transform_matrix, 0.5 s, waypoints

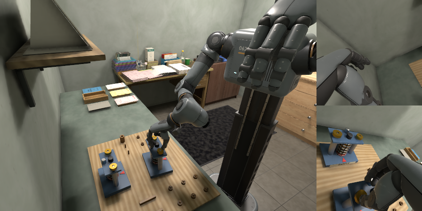R 545 -147 167, 2 1 -100, 41 -91 0, 30, tips 17 23 123, 26 70 125, 6 70 124, -13 40 66. L 579 180 586, 0 0 -100, -100 -1 0, 96, tips 17 13 122, 29 -106 123, 6 -107 125, -18 -107 121. Base. Camera 917 282 674, -57 -66 -48, -76 65 1
right matrix: 0.912 0.410 0.015 0.545 0.410 -0.912 0.008 -0.147 0.017 -0.001 -1.000 0.167; gripper: 0.030; thumb: 0.017 0.023 0.123; index: 0.026 0.070 0.125; middle: 0.006 0.070 0.124; ring: -0.013 0.040 0.066
left matrix: 0.007 -1.000 -0.004 0.579 -1.000 -0.007 -0.001 0.180 0.001 0.004 -1.000 0.586; gripper: 0.096; thumb: 0.017 0.013 0.122; index: 0.029 -0.106 0.123; middle: 0.006 -0.107 0.125; ring: -0.018 -0.107 0.121
base: 0.000 0.000 0.000

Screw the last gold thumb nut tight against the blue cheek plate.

right matrix: 0.569 0.823 0.008 0.547 0.823 -0.569 0.012 -0.151 0.014 -0.001 -1.000 0.159; gripper: 0.031; index: 0.026 0.071 0.124; middle: 0.006 0.070 0.125; ring: -0.013 0.040 0.067
left matrix: 0.007 -1.000 -0.005 0.580 -1.000 -0.007 -0.001 0.180 0.001 0.005 -1.000 0.586
